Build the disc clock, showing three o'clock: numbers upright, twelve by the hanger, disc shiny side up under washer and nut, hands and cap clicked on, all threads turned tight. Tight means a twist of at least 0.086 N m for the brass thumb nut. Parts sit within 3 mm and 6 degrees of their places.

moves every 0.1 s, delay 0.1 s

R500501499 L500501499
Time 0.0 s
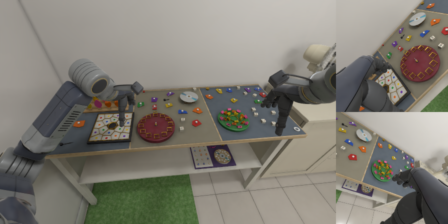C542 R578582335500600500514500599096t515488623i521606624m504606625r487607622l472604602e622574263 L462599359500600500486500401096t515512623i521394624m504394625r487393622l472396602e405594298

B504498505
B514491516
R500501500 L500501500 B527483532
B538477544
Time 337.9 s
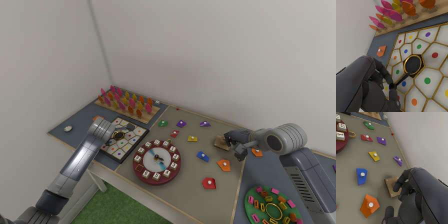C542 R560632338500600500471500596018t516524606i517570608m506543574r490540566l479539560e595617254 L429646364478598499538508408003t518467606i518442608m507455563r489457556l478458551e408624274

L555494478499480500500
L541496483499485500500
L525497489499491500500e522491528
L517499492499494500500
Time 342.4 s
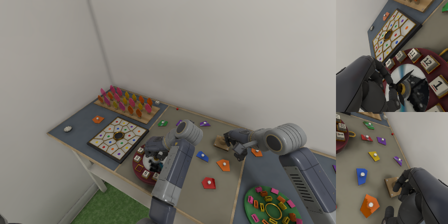C542 R559632338500600500471500596018t516524606i517570608m506543574r490540566l479539560e595617254 L484645342483598486585507448003t517467606i518442607m507455563r489457556l478458551e483624267

Lt501496498i501505498
Lt500499499i500502499
Lt500501500i500499500
Lt500503501i500498500
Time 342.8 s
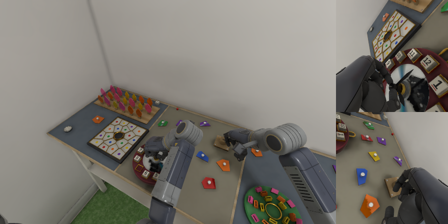C542 R559632339500600500471500596018t516524606i517570608m506543574r490540566l479539560e595617254 L484645342483598486585507447003t518467606i518441608m507455563r489457556l478458551e483624267

Lt500504500i500497499
Lt500503501i500497500
Lt500502500
Lt500500499i500498500m500501502r500501502l500501501
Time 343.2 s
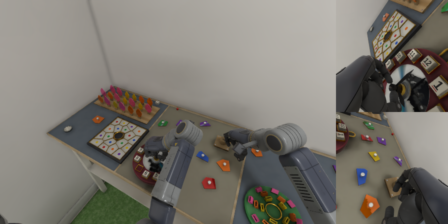C542 R560632338500600500471500596018t516524606i517570608m506543574r490540566l479539560e595617254 L484645342483598486585507447009t518471607i518438607m507455563r489457556l478458551e483624267

L499501498t500499499i499498500m500501506r500502503l501502503
Lm500501508r501503505l501502506
L499501499m500501507r500501506l500501504
L499498499m499500505l500500502
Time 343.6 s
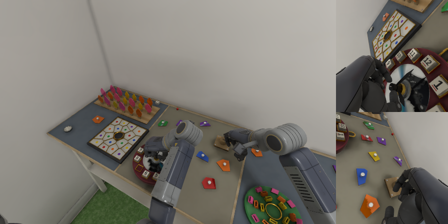C542 R560632338500600500471500596018t516524606i517570608m506543574r490540566l479539560e595617254 L484645342483598486585507447009t518470606i518436608m507457569r490460560l478460555e483624267

L499496499500501499500m499500503r500500504l500500502e513492498
L498496499505501496500m500499502r500500502e513494491
L498497499509500494500r500500502
L498498498511500493500r500500501l501500501
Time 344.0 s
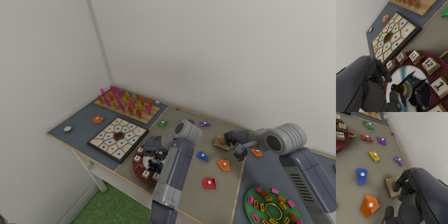C542 R559632338500600500471500596018t516524606i517570608m506543574r490540566l479539560e595617254 L484644342487599491585507447009t518470606i518436608m506457573r490459565l478460558e484623264

L498498499511501493500m500500501l501500501
L498499499507501496500
Ll500501501
hold
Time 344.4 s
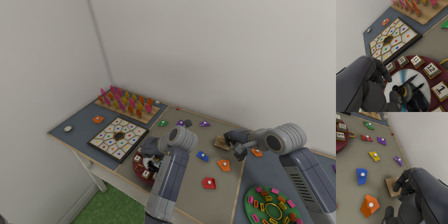C542 R560632338500600500471500596018t516524606i517570608m506543574r490540566l479539560e595617254 L484643342494600504585507447009t518470606i518436608m507457574r490460566l479460559e481627260

Lt500496500i501504500
Lt500495500i501505500
hold
Li500505500
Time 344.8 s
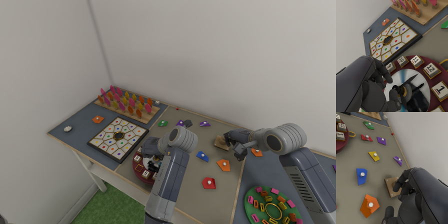C542 R560632338500600500471500596018t516524606i517570608m506543574r490540566l479539560e595617254 L484643342494600503585507447003t518467606i518439608m507457574r490460566l478461559e481627260

hold
Lt500499500
Lt500498500
Lt500499500
Lt500500499i500503499m500500499
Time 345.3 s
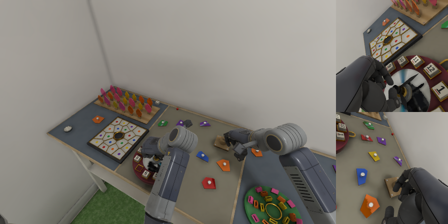C542 R560632338500600500471500596018t516524606i517570608m506543574r490540566l479539560e595617254 L484643342494600503585507447000t518464606i518443608m507457574r490460566l478461559e481627260

Lt500499500i500501500m499500500
Lt500499499i500502499
Lt500499501i500499501m500500501
hold
L498503499
hold
L499504499
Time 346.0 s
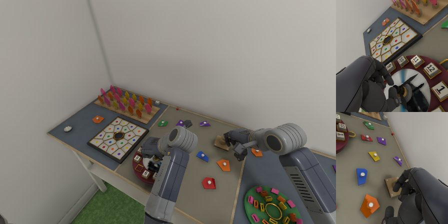C542 R560632338500600500471500596018t516524606i517570608m506543574r490540566l479539560e595617254 L484643342494600503585507447000t518463606i519444608m506457575r490460566l478461559e481627260

L499505500
hold
L498503499
hold
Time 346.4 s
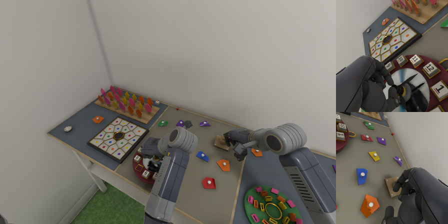C542 R560632339500600500471500596018t516524606i517570608m506543574r490540566l479539560e595617254 L484644343494600504585507447000t517463606i519444608m506457575r490460566l478461559e480627260

Lt500499500
Li499500499
L498504499
L498507499
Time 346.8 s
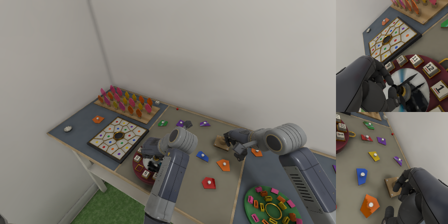C542 R560632339500600500471500596018t516524606i517570608m506543574r490540566l479539560e595617254 L484644343494600504585507447000t517463606i519444608m506457575r490460566l478461559e480627260

L498509500
L498512500i500501500m500500499
L497513500t501498500i500503500m500500498r500500498l501499499
Lm500500497r500500497l501499498
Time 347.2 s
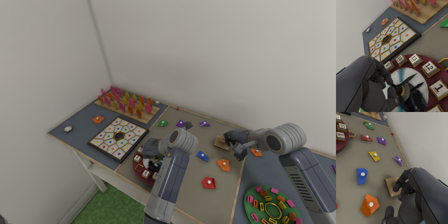C542 R560632339500600500471500596018t516524606i517570608m506543574r490540566l479539560e595617255 L484645343494600505585508447000t517462604i519444606m506457574r490460566l478461559e480628260

L497510500i500503500m500500497l501500497
L497505499m500500497r500500498l500500498
L497501499t501497500i500503500m500500497r500499498l500500498
L497497500
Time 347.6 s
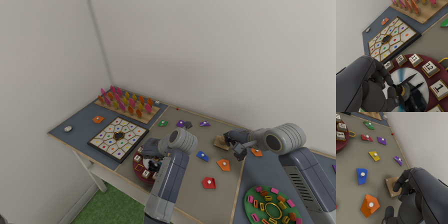C542 R559632339500600500471500596018t516524606i517570608m506543574r490540566l479539560e595617255 L484644343494600504585507447000t517462604i519446606m507456570r490460563l479461557e480628260

L497495500t500498500i500501500r500500499
Lt500500499i500498500m500500501r500501501l500500501
L498499499500499499500t500501499i500496500m500500502
Lt500503499i499495500
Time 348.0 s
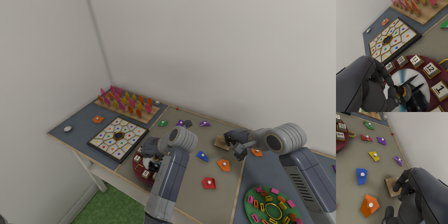C542 R559632338500600500471500596018t516524606i517570608m506543574r490540566l479539560e595617254 L484643343494600503585507447000t517462605i519446606m507457569r490460562l479461556e480627260

Lt500505501i499494501r500500501
Lt500506502i499494501m500500502r500500502l500500501
Li499495501l500500502
Lt500503501m500500502r500500502
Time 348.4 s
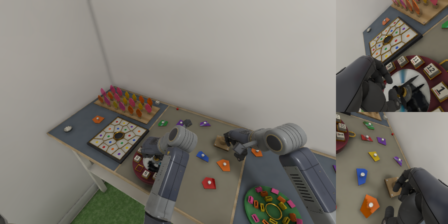C542 R560632338500600500471500596018t516524606i517570608m506543574r490540566l479539560e595617254 L484643343495600503585506448005t517468606i518439607m507457572r490460564l478461557e481627260

Li500498501m500500502r500500502
Li500499501l501500501
L498503499
L499507499t501501500
L499510499
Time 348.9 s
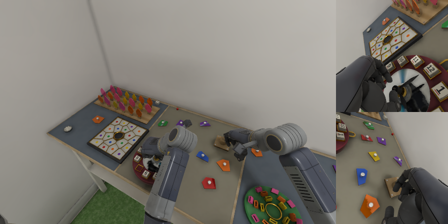C542 R560632338500600500471500596018t516524606i517570608m506543574r490540566l479539560e595617254 L484643343495600503585506448008t517469606i518436608m507457574r490460566l479461559e480627260

L499509499
L499506500
hold
L498502499500500500500
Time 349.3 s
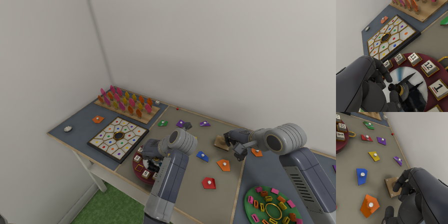C542 R560632338500600500471500596018t516524606i517570608m506543574r490540566l479539560e595617254 L484646343494600503585506448009t518470606i518436608m507457574r490460566l479461559e479628259

Lt500497500i500503500
Lt500495500i501505500
L499501499t500499500
Lt500501500i501505500
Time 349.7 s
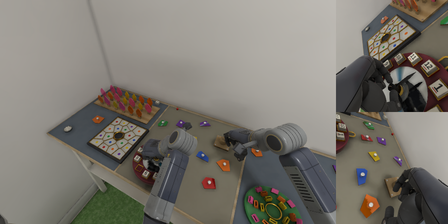C542 R560632338500600500471500596018t516524606i517570608m506543574r490540566l479539560e595617254 L484646343494600503585507448005t518468607i518440608m507457574r490460566l479461559e479628259

Lt500498499i500502499
Lt500493497i500505497m500500497r500500497l500500498
Lt501489495i501507495
Lm500500497r500500497l501500497
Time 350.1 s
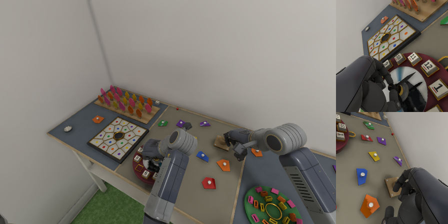C542 R560632338500600500471500596018t516524606i517570608m506543574r490540566l479539560e595617254 L484646343494600503585507448003t518468606i518442607m507457572r490460565l479461558e479628259

Lt501488495i502509495m500500497r500500497
Li502510495m500500497r500500497l501500498
Lm500500497r500500497l500500498
Lm500500497r500500497l500500498
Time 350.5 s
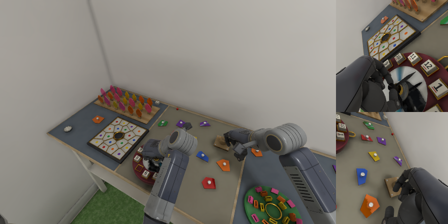C542 R559632338500600500471500596018t516524606i517570608m506543574r490540566l479539560e595617254 L484646343494600503585507448003t518467607i519442608m507456569r490460561l479460555e479628259

hold
L498500500m500500497r500499497l500499498
hold
L498499500
Lm500499498r499499499l500499499
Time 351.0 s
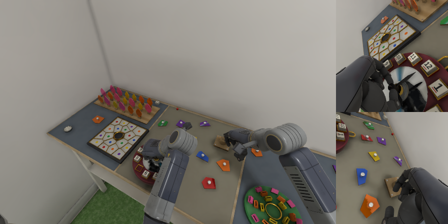C542 R559632339500600500471500596018t516524606i517570608m506543574r490540566l479539560e595617254 L484646343494600503585507448003t518467607i519442608m507456565r491459558l479460553e479628259

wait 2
Lt501493497i501505497
Lt500499500i500501500m500501501
Lt500501500i500499500r501500500
Lt500503501i500497500
L498501499t500504499i500496499
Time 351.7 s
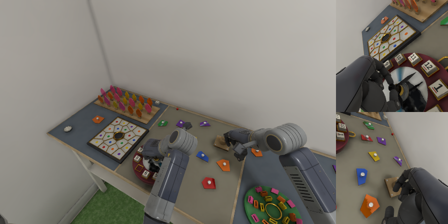C542 R559632338500600500471500596018t516524606i517570608m506543574r490540566l479539560e595617254 L484646343494600503585507448004t517468608i519442609m507456564r490459557l478459552e479628259

Lt500504501i499496500
Lt500503499
Lt500500499i499497500m500500503r499501502l500502502
Lt500498499m500500506r499499504l500501503
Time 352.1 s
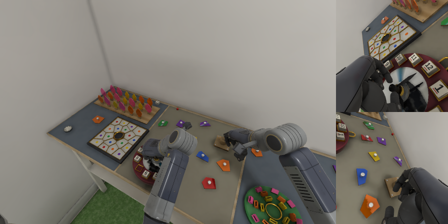C542 R560632338500600500471500596018t516524606i517570608m506543574r490540566l479539560e595617254 L484646343494600503585507448011t517473608i518437608m507456564r491459557l478459552e479628259

Lt500498499m500500506r500501506l500501503
Lm499500506r500501503
Lm499500505r500500502l501502503
Lr500500502l501502503
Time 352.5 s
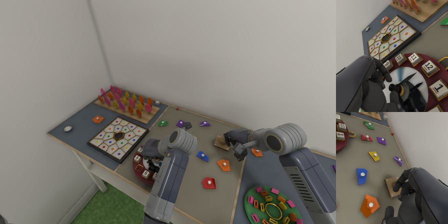C542 R560632338500600500471500596018t516524606i517570608m506543574r490540566l479539560e595617254 L484646343494600503585507448010t518471607i517435608m507457571r490460562l478460555e479628259

Lr500499503
Lr500500502l500500502
L499499499r500500502
L499496499
